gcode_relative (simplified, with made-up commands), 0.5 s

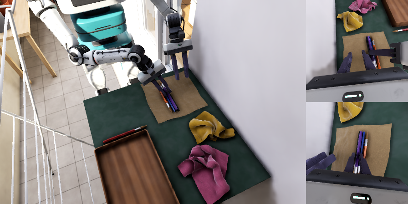R 524 191 38, 31 43 -85, -1 -89 -45, 18. L 510 279 98, 58 -5 -82, -2 -100 5, 40. Base. Camera 1050 -75 784, -54 19 -82, 38 92 -3

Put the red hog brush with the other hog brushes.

T1 G91 G1 X-0.8 Y-23.4 Z27.4 A-2.2 B-0.1 C5.1 S22.9
